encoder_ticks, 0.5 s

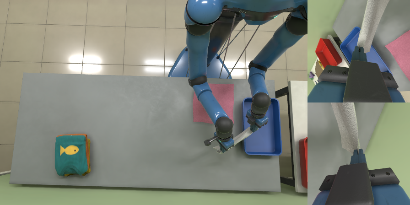R joints -17 22 107 4 -97 -104, 612 -41 200, 49 22 -84, 70 47 53, 4. L joints -22 8 128 -21 -108 -47, 508 123 201, 53 16 -83, -69 -49 -53, 3. Torso joints 652. Base. Camera 580 -413 1452, -17 1 -99, 1 100 1
1858,2302,3268,2090,943,863,4,1793,2142,3507,1804,822,1516,3,652,0,0,2048

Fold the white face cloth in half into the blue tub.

1786,2354,3172,2144,1000,721,1,1789,2062,3590,1709,806,1690,2,652,0,0,2048
